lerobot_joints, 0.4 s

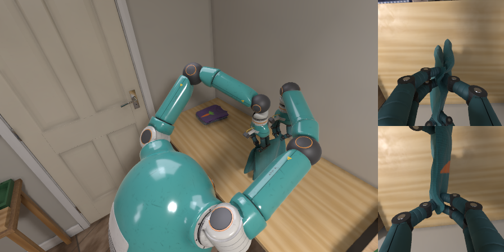R joints 127 30 -77 52 104 -100 -34, 592 -8 1012, -3 0 -100, 9 100 0, 0, tips 0 -13 144, 12 5 146, -12 4 146. L joints 155 43 -113 98 -52 67 154, 465 3 1013, 9 0 -100, 10 100 0, 0, tips 0 8 143, 12 -7 146, -12 -7 148. Torso joints 405. Base. Camera -89 -435 1654, 36 72 -59, 84 -52 -12
{"right_j1.pos": 126.7, "right_j2.pos": 30.0, "right_j3.pos": -77.5, "right_j4.pos": 52.4, "right_j5.pos": 103.5, "right_j6.pos": -99.7, "right_j7.pos": -33.7, "right_grip.pos": 0, "right_thumb_x.pos": 0.0, "right_thumb_y.pos": -12.9, "right_thumb_z.pos": 144.2, "right_index_x.pos": 11.5, "right_index_y.pos": 5.4, "right_index_z.pos": 146.1, "right_middle_x.pos": -11.5, "right_middle_y.pos": 3.8, "right_middle_z.pos": 145.6, "left_j1.pos": 155.0, "left_j2.pos": 42.6, "left_j3.pos": -113.0, "left_j4.pos": 98.1, "left_j5.pos": -52.2, "left_j6.pos": 67.0, "left_j7.pos": 154.3, "left_grip.pos": 0, "left_thumb_x.pos": 0.0, "left_thumb_y.pos": 7.7, "left_thumb_z.pos": 143.2, "left_index_x.pos": 11.5, "left_index_y.pos": -7.3, "left_index_z.pos": 145.5, "left_middle_x.pos": -11.5, "left_middle_y.pos": -6.6, "left_middle_z.pos": 147.6, "t1.pos": 405.1, "forward.pos": 0.0, "left.pos": 0.0, "turn_left.pos": 0.0}

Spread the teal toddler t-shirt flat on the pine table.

{"right_j1.pos": 124.3, "right_j2.pos": 30.8, "right_j3.pos": -77.5, "right_j4.pos": 55.3, "right_j5.pos": 102.3, "right_j6.pos": -97.6, "right_j7.pos": -32.5, "right_grip.pos": 0, "right_thumb_x.pos": 0.0, "right_thumb_y.pos": 14.6, "right_thumb_z.pos": 128.4, "right_index_x.pos": 11.5, "right_index_y.pos": -16.4, "right_index_z.pos": 133.9, "right_middle_x.pos": -11.5, "right_middle_y.pos": -17.2, "right_middle_z.pos": 133.7, "left_j1.pos": 153.5, "left_j2.pos": 41.7, "left_j3.pos": -114.0, "left_j4.pos": 99.7, "left_j5.pos": -54.0, "left_j6.pos": 63.9, "left_j7.pos": 156.1, "left_grip.pos": 0, "left_thumb_x.pos": 0.0, "left_thumb_y.pos": -16.7, "left_thumb_z.pos": 128.5, "left_index_x.pos": 11.5, "left_index_y.pos": 12.6, "left_index_z.pos": 134.8, "left_middle_x.pos": -11.5, "left_middle_y.pos": 19.1, "left_middle_z.pos": 133.7, "t1.pos": 405.1, "forward.pos": 0.0, "left.pos": 0.1, "turn_left.pos": 0.0}
